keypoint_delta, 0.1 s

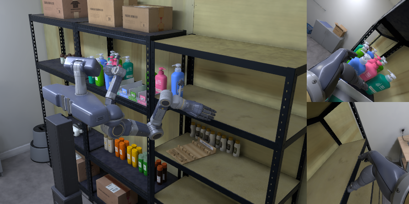R 279 650 1533, 62 48 62, 70 0 -71, 96, tips 15 -12 123, 21 106 124, 4 106 126, -12 106 122, -28 105 102. L -307 627 2313, 18 21 96, 98 1 -18, 96, tips 15 12 123, 21 -106 124, 4 -107 125, -13 -107 121, -28 -105 102. Base. Camera 1139, 0 37 93, 100 0 0

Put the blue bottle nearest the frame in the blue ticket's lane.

R500500500t500500500i500501500m500500500r500501500l500501499 L505533500467499520464500486t500500500i500500500m500500500r500500500l500500500 B500500500
